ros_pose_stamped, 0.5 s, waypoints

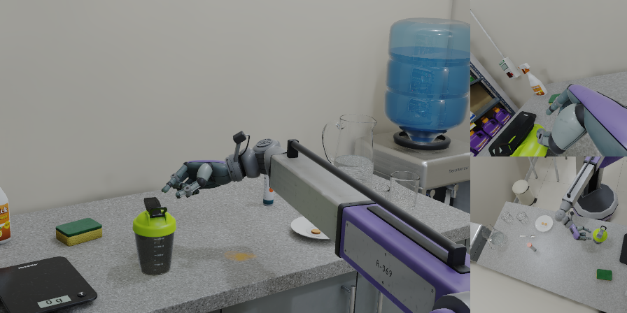R 666 -557 159, 47 79 -39, 86 -51 0, 13, tips 15 25 122, 15 70 123, 6 36 87, -9 32 78, -19 33 70. Camera 209 846 695, 21 -93 -29, -97 -23 3
pose: {position: {x: 0.6662, y: -0.5572, z: 0.1591}, orientation: {x: -0.726, y: -0.412, z: -0.477, w: 0.275}}
gripper: {position: 0.0134}
thumb: {thumb_x: 0.0153, thumb_y: 0.0249, thumb_z: 0.1219}
index: {index_x: 0.0149, index_y: 0.0702, index_z: 0.1230}
middle: {middle_x: 0.0063, middle_y: 0.0363, middle_z: 0.0870}
ring: {ring_x: -0.0088, ring_y: 0.0315, ring_z: 0.0782}
little: {little_x: -0.0185, little_y: 0.0325, little_z: 0.0700}

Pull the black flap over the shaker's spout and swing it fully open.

pose: {position: {x: 0.6717, y: -0.5456, z: 0.1471}, orientation: {x: -0.701, y: -0.398, z: -0.512, w: 0.297}}
gripper: {position: 0.0131}
thumb: {thumb_x: 0.0154, thumb_y: 0.0250, thumb_z: 0.1219}
index: {index_x: 0.0151, index_y: 0.0699, index_z: 0.1226}
middle: {middle_x: 0.0062, middle_y: 0.0363, middle_z: 0.0870}
ring: {ring_x: -0.0088, ring_y: 0.0314, ring_z: 0.0778}
little: {little_x: -0.0183, little_y: 0.0327, little_z: 0.0705}
